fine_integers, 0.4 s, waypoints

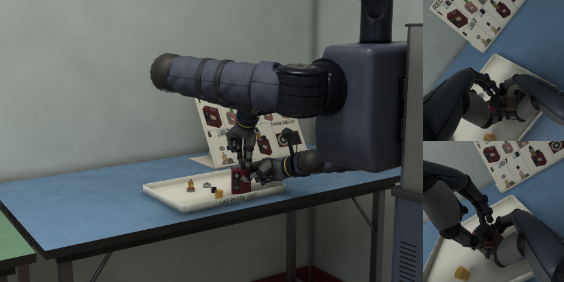R 510 -3 51, 54 73 -42, 80 -60 0, 23, tips 16 27 124, 25 65 126, 7 65 125, -10 43 56, -22 42 51. L 505 -7 99, 0 2 -100, -90 43 1, 34, tips 15 -22 124, 24 -71 125, 7 -71 125, -10 -40 64, -21 -40 57. Base. Camera -810 1141 532, 77 -60 -21, -62 -79 -2
51030,-311,5068,-20617,-10353,-13095,2304,1583,2696,12425,2509,6450,12589,678,6549,12452,-984,4299,5597,-2180,4202,5064,50525,-664,9878,-16686,26519,197,3404,1477,-2239,12387,2385,-7137,12515,651,-7148,12542,-997,-4041,6411,-2138,-3960,5668,0,0,0

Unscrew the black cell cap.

51084,-296,5131,-20590,-10387,-13085,807,2014,5745,11303,2151,4809,11998,575,5168,11858,-1008,4244,5580,-2111,4122,5130,50610,-661,9898,-8531,30202,35,3477,1459,-2256,12386,2431,-7076,12520,665,-7164,12539,-1002,-4021,6504,-2155,-3931,5821,-3,-2,-8
